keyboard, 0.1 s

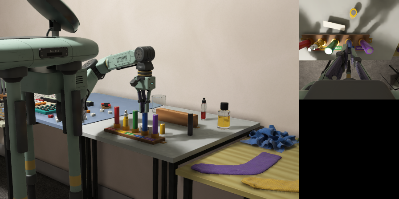R -19 375 1687, 1 100 0, 75 0 -67, 7. Base. Camera 512, 0 19 98, 100 0 0

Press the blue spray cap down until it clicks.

> f2
